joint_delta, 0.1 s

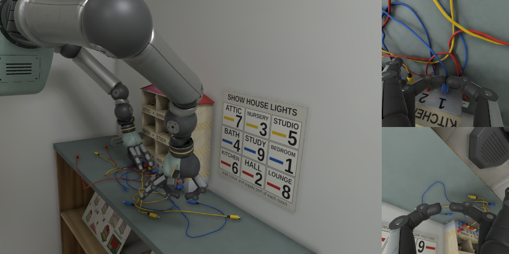R joints 75 94 -106 124 -49 -11 -18, 356 -405 131, 19 17 -97, -65 76 0, 12, tips 0 -16 129, 23 102 129, 0 14 131, -23 103 129. L joints 78 31 -122 86 -35 -5 48, 543 136 13, 13 -25 -96, 10 97 -24, 1, tips 0 11 129, 23 -83 143, 0 -7 131, -23 -84 143. Torso joints 873. Base. Camera -169 -1054 542, 62 74 -25, 77 -63 4

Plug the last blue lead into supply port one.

R500499500499500500500499t500500500i500499501m500500500r500501500 L499511500517522470490499t500497498i500504502m500507496r500505501 B500500500
